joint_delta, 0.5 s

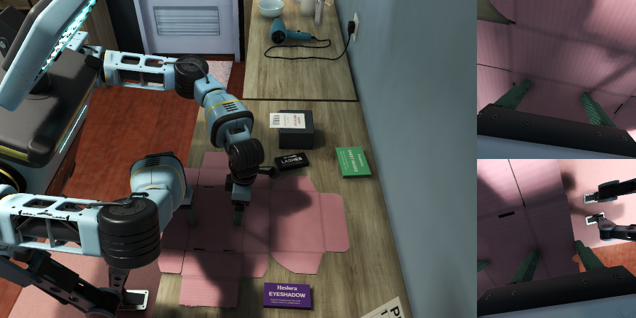R joints 125 14 -116 117 -97 66 13, 373 -30 23, 5 0 -100, -100 0 -5, 72. L joints 110 10 -97 70 -89 83 -120, 538 29 16, -12 0 -99, 0 -100 0, 101. Torso joints 398. Base. Camera 616 -687 914, -7 71 -70, 100 7 -3

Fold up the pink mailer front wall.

R546500507527482511534498 L489496496488499493488501 B500500500
